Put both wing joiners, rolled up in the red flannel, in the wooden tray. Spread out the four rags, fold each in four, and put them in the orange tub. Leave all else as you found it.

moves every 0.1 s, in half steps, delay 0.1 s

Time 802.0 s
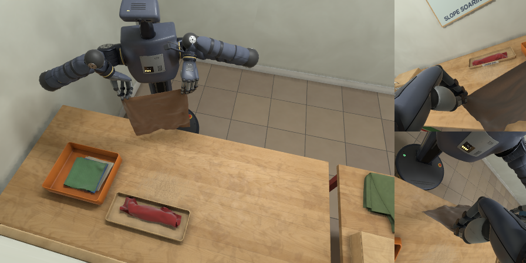C558 R412720431506588452554537575000t513540625i521548625m503548626r487547621l472549609e332706444 L481721439483596477488521597000t514460625i522449626m504452626r487453622l473451609e561711483

R505536465 L505536463
R505534465 L505532463
R505532463500502500500 L505530463502500500500
R505530461500502498500 L505528461e502512500
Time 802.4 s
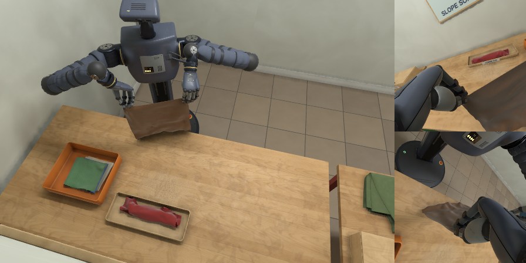C558 R413728424506588453554537576000t513540625i521548625m503548626r487547621l472549609e332711442 L482728431483596478488520597000t514460625i522449626m504452626r487453622l473451609e561716483

R505528461500502498500e502510496 L504528459502500502500e498514498
R505528461 L505528461e500518496
R505528463500502498500 L505528461
R505528461500504498500 L507528461502500500500
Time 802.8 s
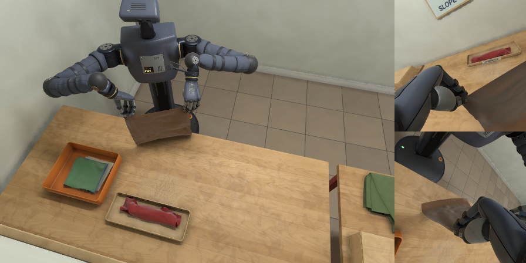C558 R414734416507588453556536575000t513540625i521548625m503548626r487547621l472549609e333713441 L483735423482596480488518598000t514460625i522449626m504452626r487453622l473451609e561720482

R505528461 L504528459
R505528461 L504528459502500500500
R505530461500502498500 L505528461
R505530461 L505530461502500502500
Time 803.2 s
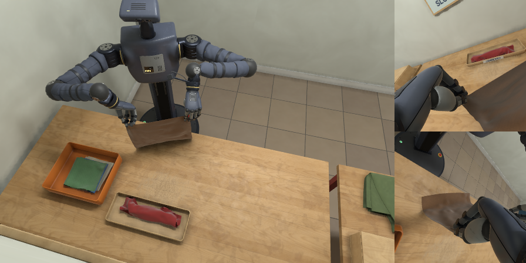C558 R415741407506588453557535574000t513540625i521548625m503549626r487547621l472549609e335717439 L484741414483597482488516598000t514460625i522449626m504452626r487453622l473451609e560723480

R505530463498502500500 L505530461
R505530463498502500500 L505530463502500500500
R505530463498504498500 L505530463
R505532465 L505532463502498500500
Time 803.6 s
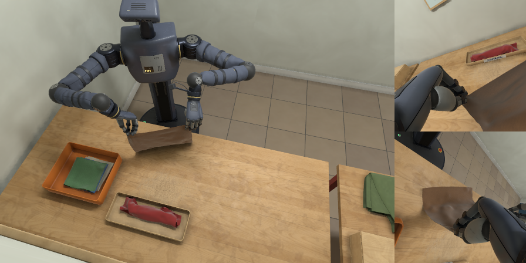C558 R416747399506588453559535573000t513540625i521548625m503549626r487547621l472549609e337720437 L485747406482597484488514598000t514460625i522449626m504452626r487453622l473451609e559727477

R505532465 L505532463
R505532463500502498500e511510493 L505532463502500502500
R505530463e510508495 L505530463
R505532465 L505530463e491506489
